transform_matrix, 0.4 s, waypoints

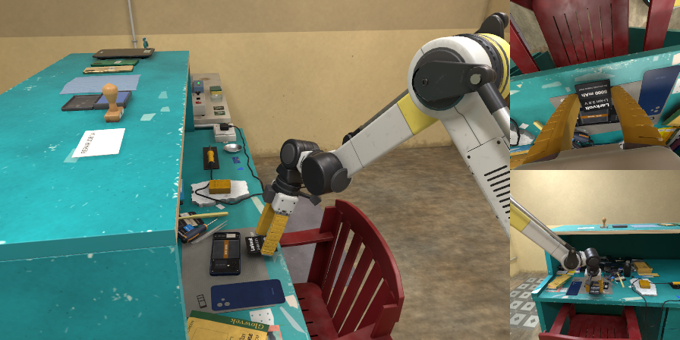R 334 -569 30, 33 0 -94, -1 100 0, 62. Camera 467 192 638, -13 -88 -46, -99 14 0
matrix: -0.945 -0.011 0.327 0.334 -0.010 1.000 0.004 -0.569 -0.327 0.001 -0.945 0.030; gripper: 0.062

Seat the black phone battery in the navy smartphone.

matrix: -0.899 -0.360 0.251 0.358 -0.358 0.932 0.054 -0.575 -0.253 -0.041 -0.967 0.033; gripper: 0.059
